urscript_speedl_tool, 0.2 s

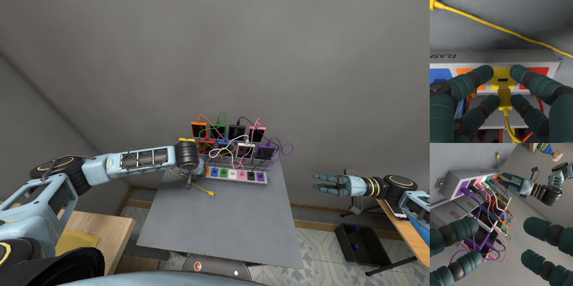R 353 475 236, -95 21 21, -29 -78 -55, 37, tips 19 -27 111, 19 27 111, -19 27 111, -19 -27 111. L -84 553 330, 0 95 32, -99 -4 11, 15, tips 19 16 131, 19 -15 131, -19 -9 132, -19 18 134. Base. Camera 623, 0 75 67, 100 0 0

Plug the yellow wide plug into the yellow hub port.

speedl(in_tool([0.000, 0.000, 0.000, 0.00, 0.00, 0.00]), a=5) # right
rq_move(171) # right
set_thumb([0.000, 0.000, 0.000]) # right
set_index([0.000, 0.000, 0.000]) # right
set_middle([0.000, 0.000, 0.000]) # right
set_ring([0.000, 0.000, 0.000]) # right
speedl(in_tool([0.000, 0.000, 0.000, 0.00, 0.00, 0.00]), a=5) # left
rq_move(221) # left
set_thumb([0.000, 0.000, 0.000]) # left
set_index([0.000, 0.000, 0.000]) # left
set_middle([0.000, 0.000, 0.000]) # left
set_ring([0.000, 0.000, 0.000]) # left
set_base([0.000, 0.000, 0.00])
